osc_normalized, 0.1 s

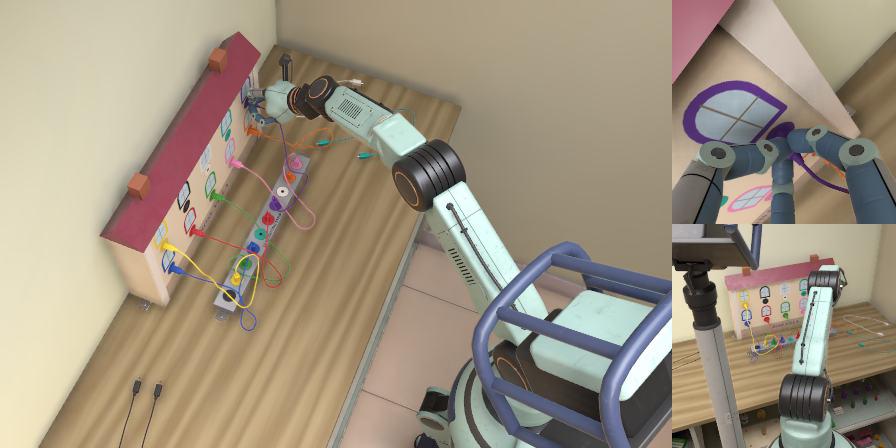R 715 -416 1003, 78 -15 -61, -63 -21 -75, 2, tips 0 -2 141, 11 5 144, -11 5 145. Base. Camera 195 581 2420, 14 -47 -87, -93 -36 4

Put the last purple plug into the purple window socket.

[-0.010, 0.003, 0.006, 0.000, 0.000, 0.000, 0.96, 0.000, -0.020, -0.006, 0.014, 0.005, 0.001, -0.013, 0.005, 0.001, 0.000, 0.000, 0.000]
